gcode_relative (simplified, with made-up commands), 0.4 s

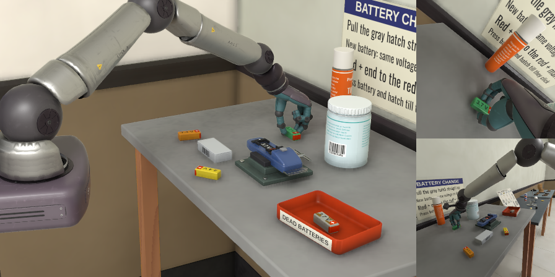R 678 410 991, 0 0 -100, 96 27 0, 27, tips 15 26 124, 23 69 125, 6 68 125, -10 40 66, -21 39 60. Base. Camera 191 -1206 1633, 15 92 -37, 99 -17 -1

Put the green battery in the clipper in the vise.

G91 G1 X0.0 Y0.0 Z0.0 A0.0 B0.0 C0.0 S15.5
M100 (thumb) -0.2 5.5 0.0
M100 (index) 0.0 -6.1 0.0
M100 (middle) 0.0 -8.6 0.1
